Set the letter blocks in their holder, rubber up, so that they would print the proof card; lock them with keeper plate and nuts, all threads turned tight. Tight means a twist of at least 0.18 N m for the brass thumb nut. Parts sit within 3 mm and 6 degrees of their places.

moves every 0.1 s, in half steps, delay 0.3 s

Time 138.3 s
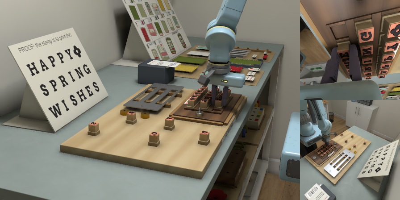C518 R551607563501600501406501535020e583481555

hold
hold
R498492501
R494484500
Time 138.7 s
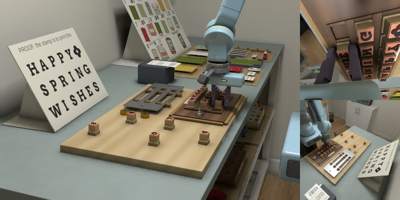C518 R551607563501600499406501535027e583481556

R483474493
R467470484
R441480470
R420492458500502500505
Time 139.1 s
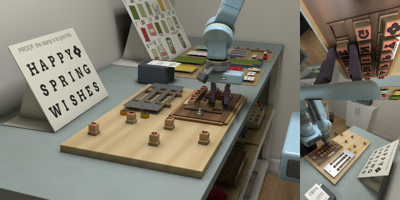C518 R548603562501600499406501535027e585480555

R410500453
R407500452
R404500451500502500500
R405500453501502502500
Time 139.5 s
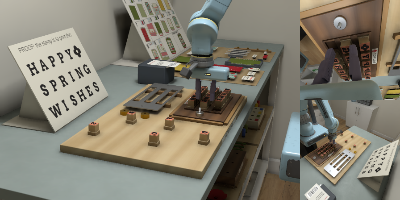C518 R531601553501600499407501536032e579482550

R405500453501502502500
R407502452
R406502450501502502500
R407500452501502502500
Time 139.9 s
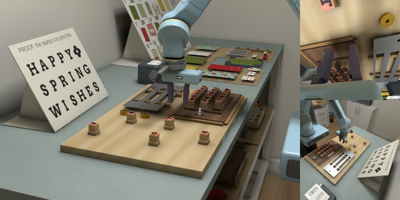C518 R510601542501600500407501538032e567489544

R408500454
R408500454501502502500e450552477
R407500452
R409500451
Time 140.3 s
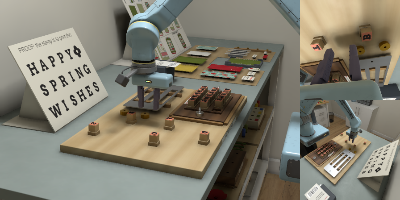C518 R492601533501600500408501539032e555499537

R411502453500502500500
R420504458
R439512470
R459516478
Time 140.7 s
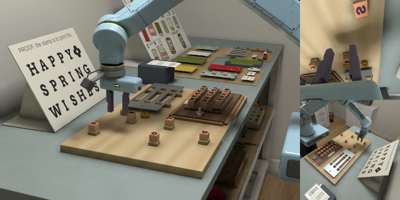C518 R472601522501600500408501540032e544513531

R480512490
hold
hold
R500518500499498503500
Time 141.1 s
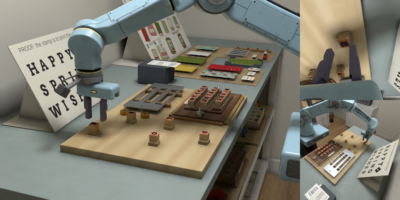C518 R463604517501600500409501541032e538524527

R499536498499498503496
R501534497
R503520497
R504508499
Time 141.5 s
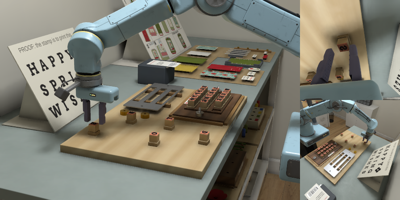C518 R463608517500600500408500540031e537525527

hold
R500500500
R500500500500500500488
hold
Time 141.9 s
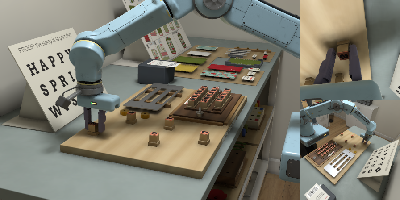C518 R463610517500600500408500540028e537526527

hold
hold
hold
R500500500500500500496
hold
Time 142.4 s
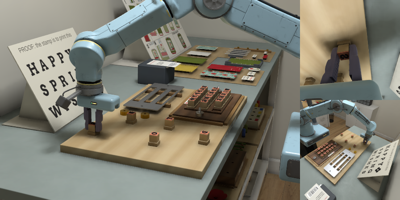C518 R463610517500600500408500540019e537526527

hold
R500476500
R503452501
R520434508
R541436520
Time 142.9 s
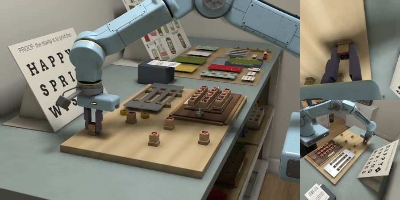C518 R463609517500600500408500540019e537525527

R566456532498500501500e549420532
R583482539
R594496544499498503500
R595500543499498503500
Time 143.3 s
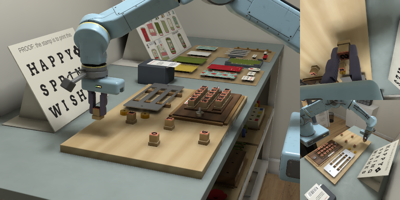C518 R469597520499600500408499540019e546511531

R595500543499500503500
R594500544499500503500
R594500544497498503500
R594500544497498503500
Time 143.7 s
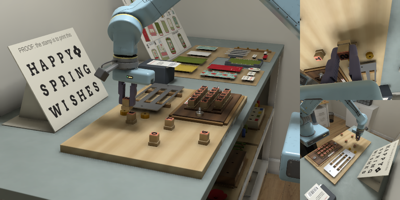C518 R492596530496600498408497539019e559495537

R595500543499498503500
R593500542499498503500
R594500544497498503500
R594500544e560470532
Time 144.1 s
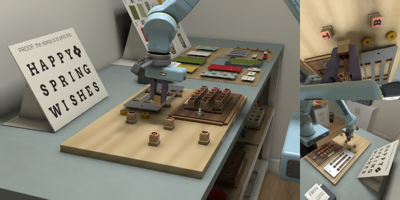C518 R513596540493600497407495538019e572485543

R595500543499500503500
R590502541499500503500
R583512537497498503500
R566524532
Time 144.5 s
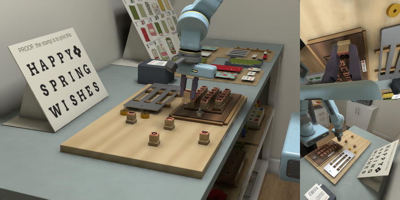C518 R531596548491599495407493537019e585479549

R541534520
R517536507501500502500
R504524501
R501508502
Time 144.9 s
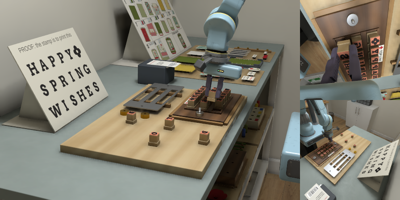C518 R548600556489599494407492536019e591477555

hold
hold
R501506497501500502500
R501510496501500504500
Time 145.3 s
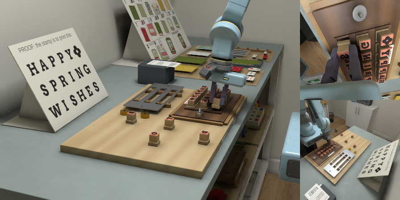C518 R548604556488599494407491536019e588479556

R502510499
R505506502501500497500
R503508501505500485500
R497512499510500475510e458510458
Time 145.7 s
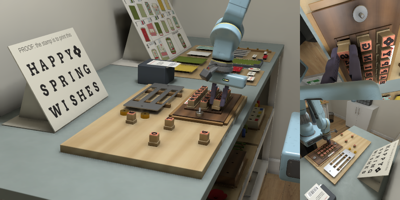C518 R548605556487599494407489536019e587479556

R497510499509500482508
R500502500504500494500
hold
R500500500
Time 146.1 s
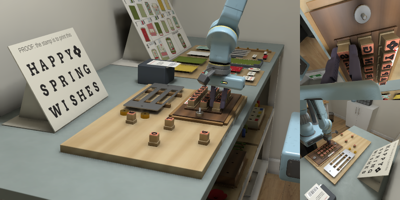C518 R548607556499600500407499535026e581481550

hold
hold
R498492501
R494484502
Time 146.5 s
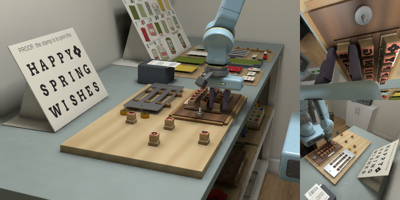C518 R548607556499600500406499535027e581481550

R490472501
R479464501500496500531
R450472503500478500500
R419486505500456500500
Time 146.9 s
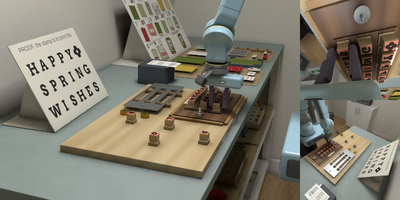C518 R548605556499600500406499535027e584479549

R405498506499440498500
R405500506500432500500
R403500506500426500500
R403500506502424499500e454542537
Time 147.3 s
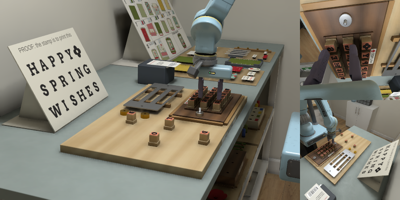C518 R534600557499600500401499513055e580482552

R402500504502422499500
R406502505500422500500
R413508505500424500500
R428516506501428502500
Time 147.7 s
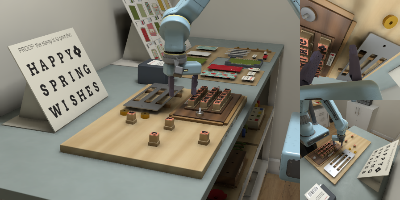C518 R511599558500600500413500451058e569491559

R455524503501434502500
R477528500500444500500
R491518499500468500500
hold
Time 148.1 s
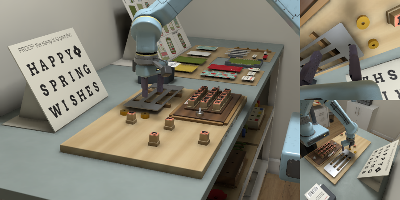C518 R496602559500600500446500416058e560502565

hold
R502500499500500500500
hold
R501506502
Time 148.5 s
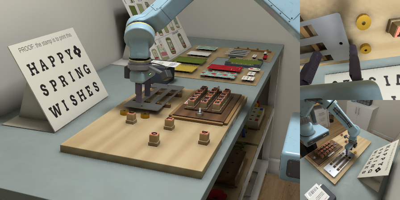C518 R494605559500600500465500406058e558504566

R501520502498502501500
R501528502
R501528502
R501522502
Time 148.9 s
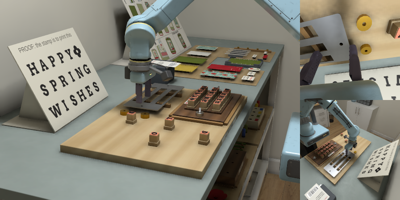C518 R494607559500600500464500407058e558505567

R501516502
R501510502
hold
hold
